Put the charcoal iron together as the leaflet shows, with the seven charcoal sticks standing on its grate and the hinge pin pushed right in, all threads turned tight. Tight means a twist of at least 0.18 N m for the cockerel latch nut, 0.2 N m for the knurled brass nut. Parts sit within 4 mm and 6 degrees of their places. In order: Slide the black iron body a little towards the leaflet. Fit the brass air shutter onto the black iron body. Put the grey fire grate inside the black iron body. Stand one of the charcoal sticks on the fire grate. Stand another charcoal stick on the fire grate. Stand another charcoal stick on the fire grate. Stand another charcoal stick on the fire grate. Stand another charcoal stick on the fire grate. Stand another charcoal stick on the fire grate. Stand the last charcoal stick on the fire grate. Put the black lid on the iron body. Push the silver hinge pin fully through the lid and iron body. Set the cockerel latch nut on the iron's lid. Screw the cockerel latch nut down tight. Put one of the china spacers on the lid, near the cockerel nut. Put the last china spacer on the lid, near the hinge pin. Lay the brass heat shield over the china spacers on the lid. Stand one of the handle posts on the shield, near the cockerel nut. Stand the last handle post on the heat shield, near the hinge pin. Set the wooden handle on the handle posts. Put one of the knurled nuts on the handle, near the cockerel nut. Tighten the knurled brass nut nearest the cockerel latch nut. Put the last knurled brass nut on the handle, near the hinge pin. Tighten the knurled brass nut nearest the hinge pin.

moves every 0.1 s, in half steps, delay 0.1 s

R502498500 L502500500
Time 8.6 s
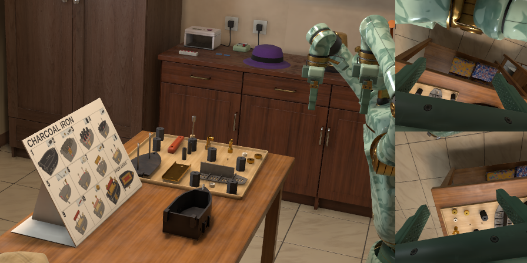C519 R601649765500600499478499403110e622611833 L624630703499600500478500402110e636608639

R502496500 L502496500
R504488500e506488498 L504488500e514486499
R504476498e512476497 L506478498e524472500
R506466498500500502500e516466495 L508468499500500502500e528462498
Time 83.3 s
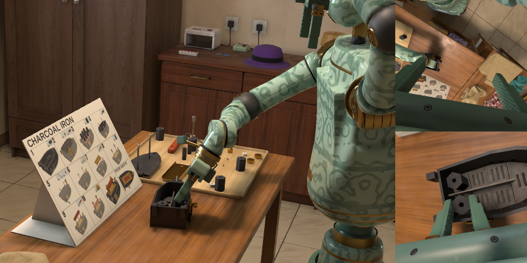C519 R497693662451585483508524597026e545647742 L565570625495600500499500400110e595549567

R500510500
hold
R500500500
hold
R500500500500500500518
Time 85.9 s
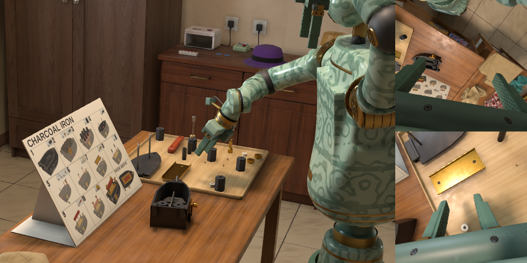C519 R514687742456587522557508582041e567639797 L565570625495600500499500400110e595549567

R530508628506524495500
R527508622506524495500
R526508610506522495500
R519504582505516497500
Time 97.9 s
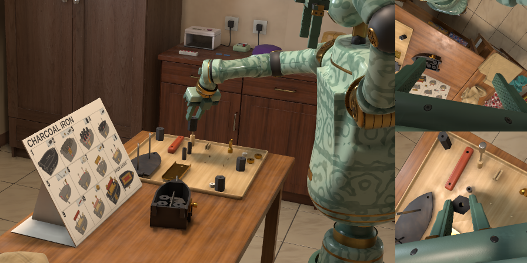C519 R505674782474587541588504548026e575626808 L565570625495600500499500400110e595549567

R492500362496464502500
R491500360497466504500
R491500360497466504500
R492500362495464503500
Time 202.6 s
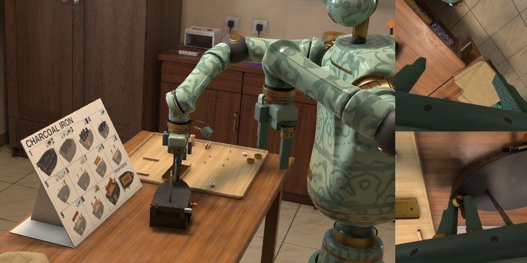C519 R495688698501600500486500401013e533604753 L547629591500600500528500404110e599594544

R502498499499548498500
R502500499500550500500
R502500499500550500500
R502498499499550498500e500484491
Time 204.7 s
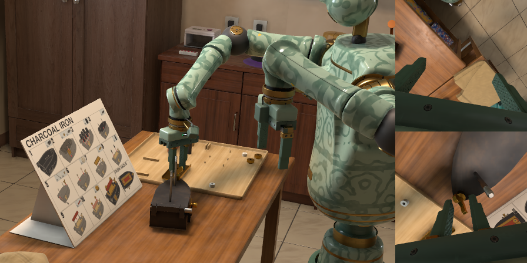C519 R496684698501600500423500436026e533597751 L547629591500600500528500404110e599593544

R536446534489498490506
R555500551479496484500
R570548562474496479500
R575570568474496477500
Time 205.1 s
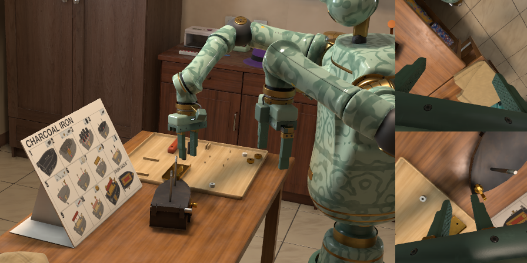C519 R505679707509599488424499435032e537592765 L547629591500600500528500404110e599593544

R572572567474494477500
R570568562474494479500
R561558553480496481500
R544542541484498485500
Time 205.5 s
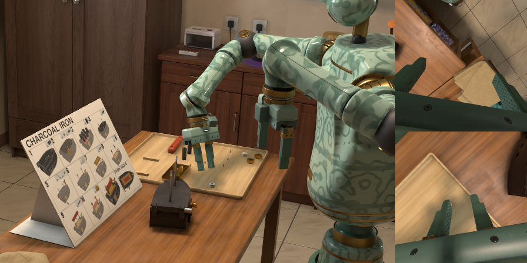C519 R520694720525592471426498432032e545606785 L547628591500600500528500404110e599593544

R527526525491500491500
R512512512
R504502503
R500498500500500500500
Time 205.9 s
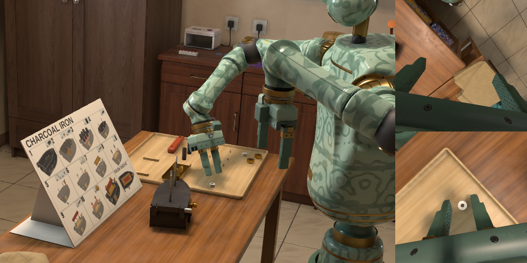C519 R524698725530589465426499432032e550612790 L547628591500600500528500404110e599593544

hold
R501506502
R502526504500498500500
R504542503502498499500e490520485
R501544502
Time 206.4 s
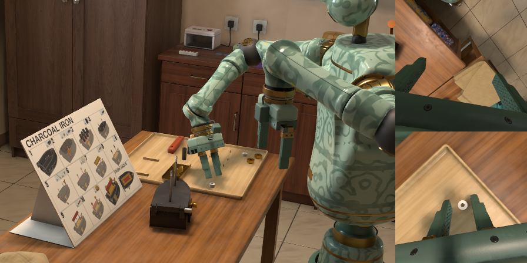C519 R525702725531589466427499432032e550614790 L547629591500600500528500404110e599593544

R501536502
R500518500
hold
R500500500
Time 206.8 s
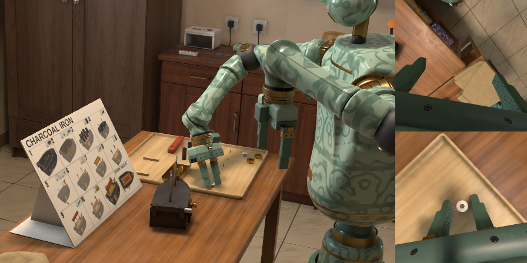C519 R525708725531589466427499431032e549618788 L547628591500600500528500404110e599593544

R501500502500500500476
hold
hold
hold
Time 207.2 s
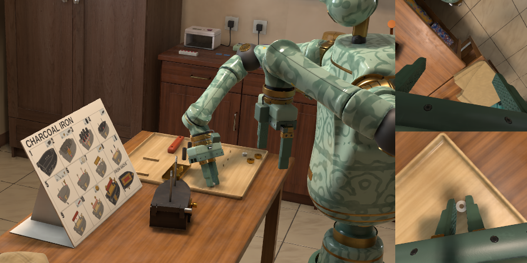C519 R525708725531589466427500431016e549618788 L547629591500600500528500404110e599593544

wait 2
R499474498
R497448495500502500500
R485420478500510500500
R467404458499518498500
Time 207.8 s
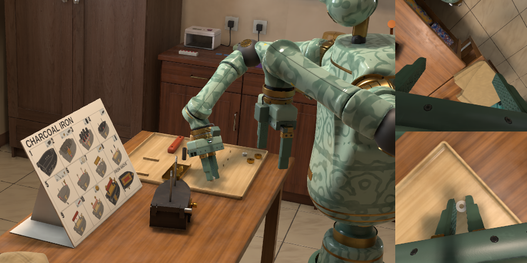C519 R524701724530589466426499433016e549614789 L547629591500600500528500404110e599593544

R447406436498528496500
R433420421496538497500
R426424416497542499500e465460446
R426424416497542499500e468454442
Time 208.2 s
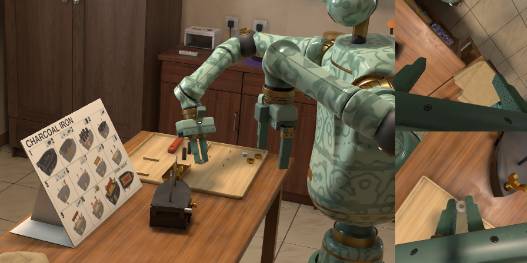C519 R512682710523588459413500452016e545605784 L547629591500600500528500404110e599593544

R427426417498540501500
R432434424496536502500
R448448443496528502500
R467466463498520501500
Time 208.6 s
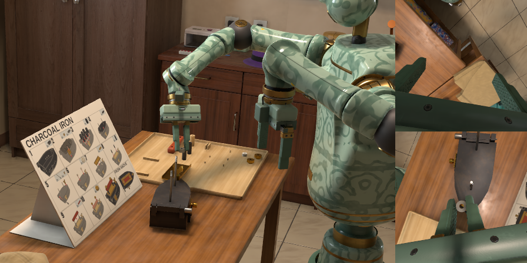C519 R497668693511588453403500477016e539596771 L547629591500600500528500404110e599593544

R482482482
hold
hold
R503500501500502500500
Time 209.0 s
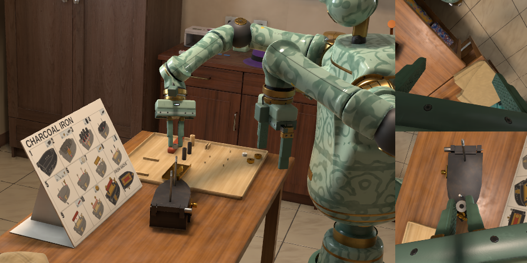C519 R494664690508588453401500484016e537594767 L547629591500600500528500404110e599593544

hold
hold
R502500499
R502504490
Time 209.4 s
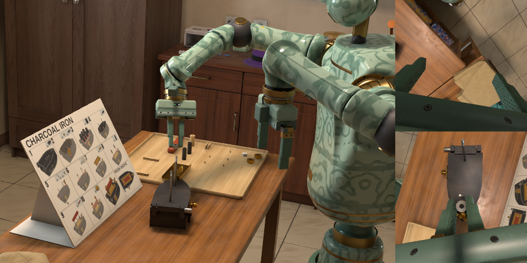C519 R494664690507588452401500485016e537594767 L547629591500600500528500404110e599593544

R506508480
R507510477
R507510481
R504510489
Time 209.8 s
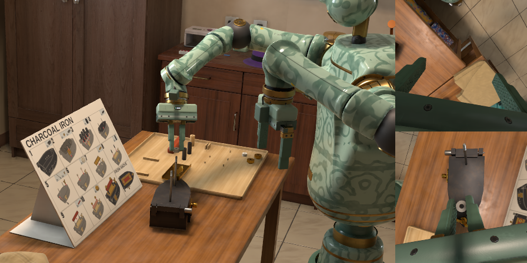C519 R495666686507588453401500484016e536594765 L547629591500600500528500404110e599593544

R501512497
R501512502
R501512502
R500512500
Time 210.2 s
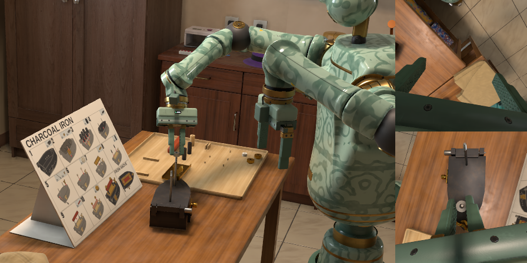C519 R495669685507588452401500484016e536596764 L547629591500600500528500404110e599593544

R500516500
R502524499
R502532499
R501536502
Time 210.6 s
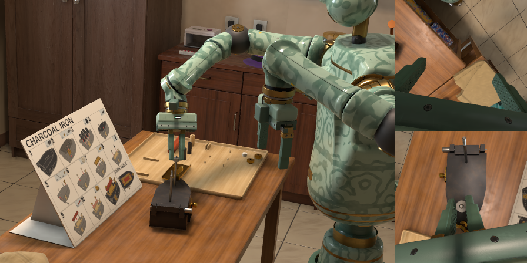C519 R495674685508588452401500484016e536598763 L547629591500600500528500404110e599593544

R501536502
R500534500
R500534500
R500536500
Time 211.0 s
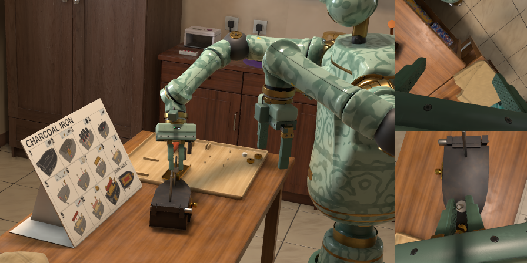C519 R495681685508588452401500484016e535604762 L547629591500600500528500404110e599593544

R501536502
R501534502
R501530502
R500524500
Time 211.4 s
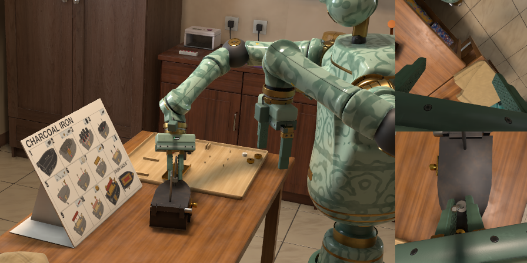C519 R495689685508588452401500484016e535609761 L547629591500600500528500404110e599593544

R500518500
R500510500
hold
hold
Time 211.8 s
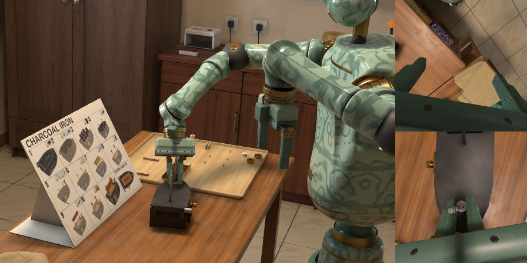C519 R495692685507588452401500484016e535612760 L547628591500600500528500404110e599593544

hold
R500500500
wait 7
R500500500500500500513
hold
hold
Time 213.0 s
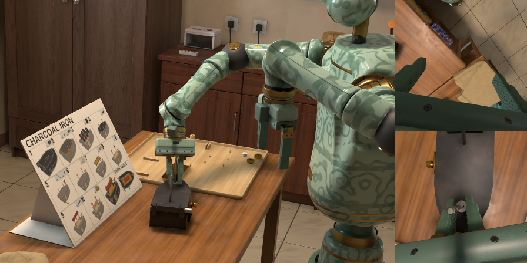C519 R495692685508588452401500484018e535611760 L547628591500600500528500404110e599593544

hold
R503494501
R503476501
R500452500
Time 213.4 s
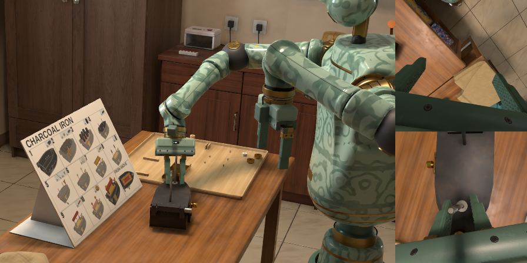C519 R495691685508588452401500484029e535611760 L547629591500600500528500404110e599593544

R500416500
R504392505500498500500
R516388524500488500500
R532408549500478500503
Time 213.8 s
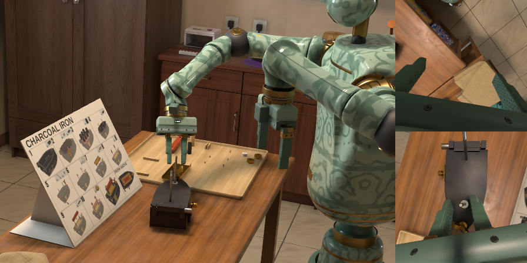C519 R495673686508588453401500483029e536601764 L547629591500600500528500404110e599593544

R550454580500466500500e527476567
R561498604502456499500e534500575
R566522615501450497500e538516575
R566526615501450497500
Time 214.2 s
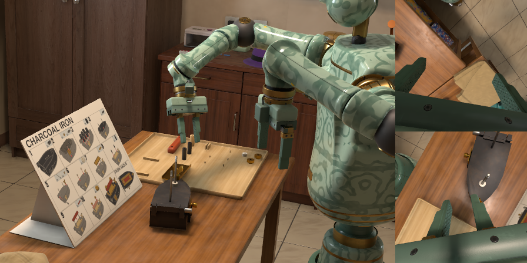C519 R506665704519588457409499458032e542595778 L547629591500600500528500404110e599594544

R568526614502450499500
R569528616502450499500
R568528618504450498500
R566528619504448498500
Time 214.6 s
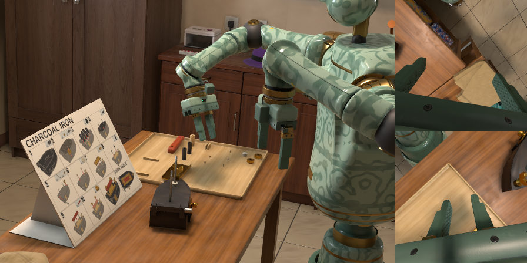C519 R520671728533588466430499429032e551599792 L547629591500600500528500404110e599593544

R565526617502448499500
R565526617502450499500
R566528619502450499500
R566528619502450499500
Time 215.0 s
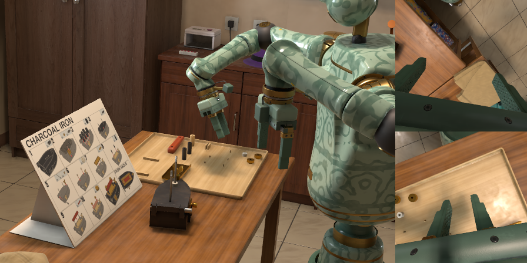C519 R533676753543588481460499408032e563602804 L547629591500600500528500404110e599593544

R563528618503450501500
R563526618504450500500
R563526618504450498500
R559532614502452499500
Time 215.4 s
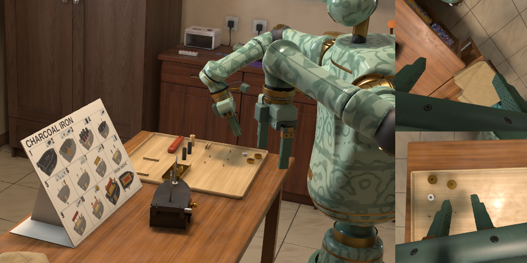C519 R546682779546589498495500400032e577605813 L547628591500600500528500404110e599593544

R548554597503460501500
R537570573503470501500
R519566540502482499500
R507548514
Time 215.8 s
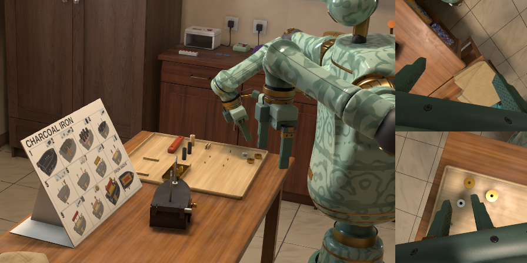C519 R555694797546588510521500402032e588608817 L547628591500600500528500404110e599593544

R501524502
R501508502
hold
hold
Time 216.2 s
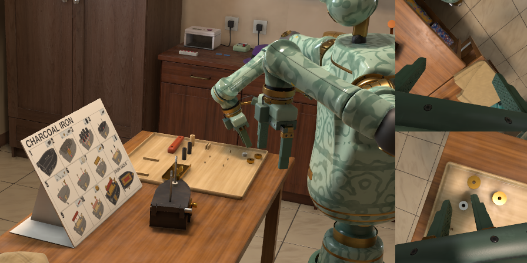C519 R555698797546588511522501403032e587610816 L547628591500600500528500404110e599593544

R500518500
R498538501
R498546501e475512490
R498540501
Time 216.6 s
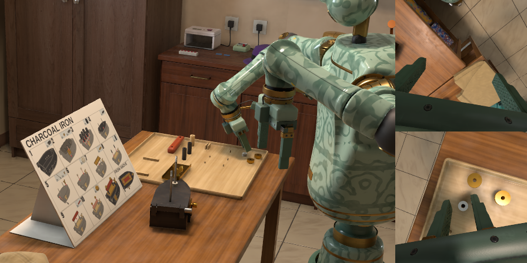C519 R555704797546588511522500403032e585612815 L547628591500600500528500404110e599593544

R500522500501498502500
hold
hold
hold
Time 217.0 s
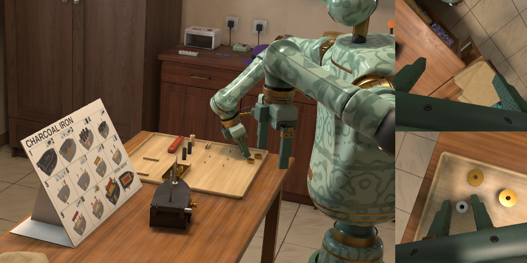C519 R555708797545588512523501403032e582613814 L547628591500600500528500404110e599593544

R500500500500500500476
hold
hold
hold
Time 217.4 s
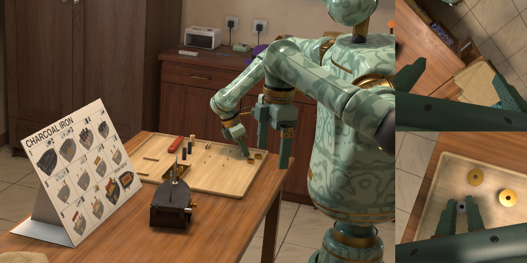C519 R555708797545588512523501403016e582613814 L547628591500600500528500404110e599593544

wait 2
R500476500
R497450495500496500500
R490432474500478500500
R480428454501458497500
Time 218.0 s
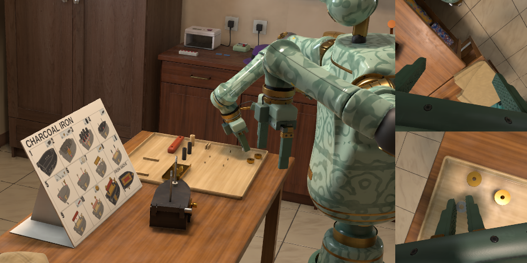C519 R554701796544589513526501403016e584611815 L547628591500600500528500404110e599593544

R469444435501440497500
R461466423501430497500
R459478420502426499500e422494462
R458480418500426500500
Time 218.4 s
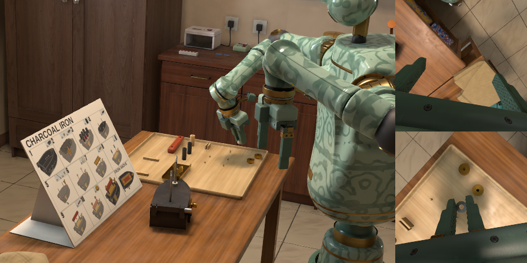C519 R547691782535588532566501425016e576609812 L547629591500600500528500404110e599593544

R457478419500426500500
R457478419500426500500
R456480417500426500500
R455480415500426500500
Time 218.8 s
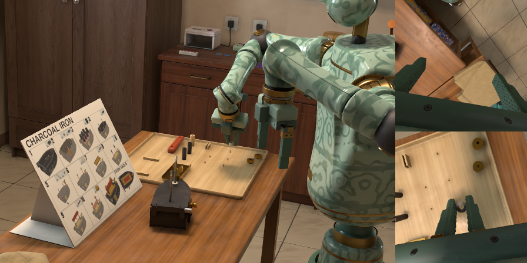C519 R538687765513588546596501471016e560608802 L547628591500600500528500404110e599593544

R456480412498426501500
R457480414498426501500
R456480412500426500500
R456480412501426502500
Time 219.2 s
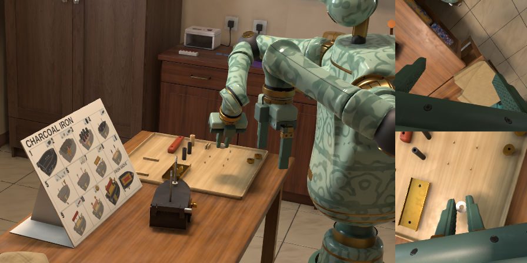C519 R528682746488588546597500526016e549608790 L547628591500600500528500404110e599593544

R455480411499426503500
R456480408498426501500
R458480407498426501500
R458480407499426503500
